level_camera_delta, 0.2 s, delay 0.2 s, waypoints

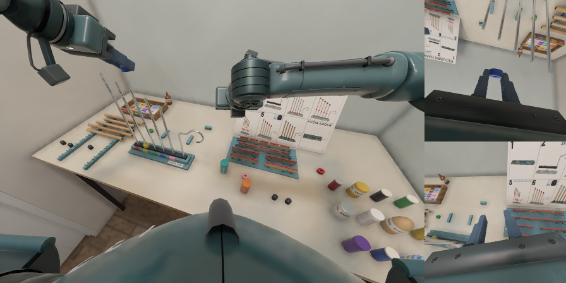R 65 242 392, 1 67 74, 100 0 -1, 35. L -220 117 384, 25 67 70, -94 0 34, 24. Base. Head 3 46. Camera 1288, 0 72 70, 100 0 0

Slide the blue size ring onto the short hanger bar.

R500500501500499500500 L500501501500499499476 B496483517 E501500
